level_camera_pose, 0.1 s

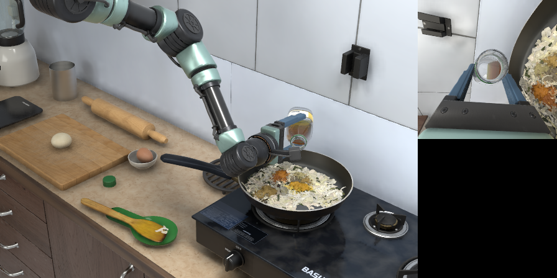R 211 734 1335, 62 14 77, -2 99 -17, 59. Camera 994, 0 49 87, 100 0 0
R553684584562514577498599483059

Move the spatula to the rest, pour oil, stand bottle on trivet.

R553682584562509578499599489049
